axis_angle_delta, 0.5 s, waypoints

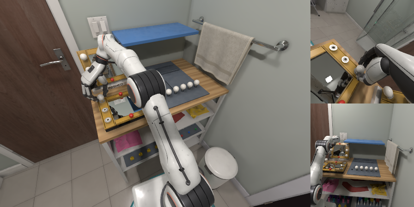R 652 248 89, 0 -1 -100, -37 93 -1, 31, tips 22 41 176, 33 93 177, 9 92 177, -14 57 91, -30 56 81. Base. Head -20 45. Camera 19 130 584, 67 -24 -71, -34 -94 0

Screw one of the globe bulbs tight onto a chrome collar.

position: -0.1 0.1 0.0; rotation: 0.01 0.00 -1.00 43.8; gripper: 1.5; thumb: 0.2 1.9 -0.5; index: -0.1 -0.9 -0.2; middle: 0.0 -0.8 -0.2; ring: 0.0 0.1 -0.8; little: 0.0 0.2 -0.6
base: 0.0 0.0 0.0
head: 0.1 0.0
